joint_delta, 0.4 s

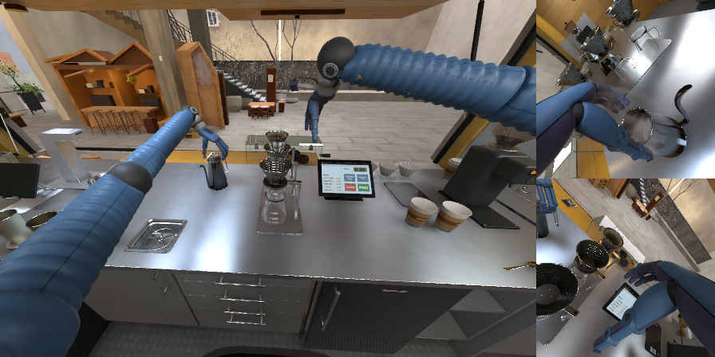R joints 110 40 -87 107 -105 86 -113, 712 -115 405, 0 0 -100, 100 0 0, 116, tips 15 -27 139, 23 111 142, 6 111 142, -11 111 137. L joints 81 24 -48 34 91 -103 -87, 949 344 185, 0 0 -100, 14 99 0, 91, tips 15 12 143, 23 -94 142, 6 -94 142, -10 -95 138. Torso joints 438. Camera 91 5 608, 84 4 -54, 5 -100 0

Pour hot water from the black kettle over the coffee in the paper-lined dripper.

L496498500496498504495499t500500500i500500500m500500500r500500500
